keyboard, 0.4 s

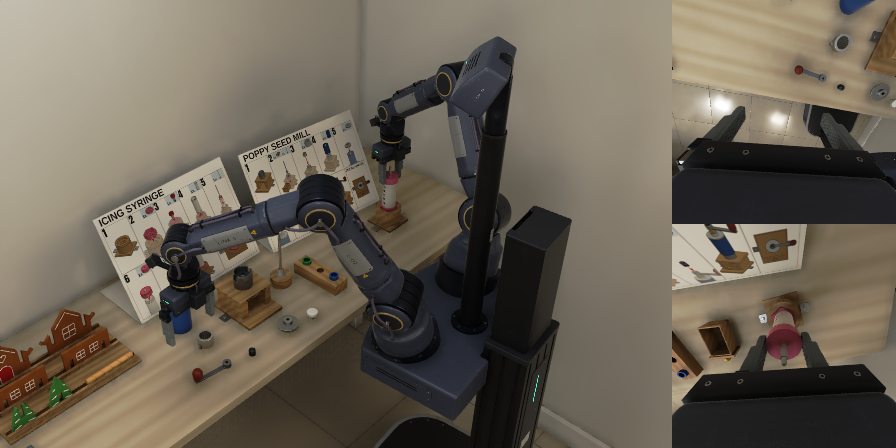R 167 1360 2088, 0 100 0, 80 0 61, 48. L -314 1280 1365, 0 100 0, 60 0 80, 110. Base. Camera 2322, 0 59 81, 100 -1 0

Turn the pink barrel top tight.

R> e48 x10
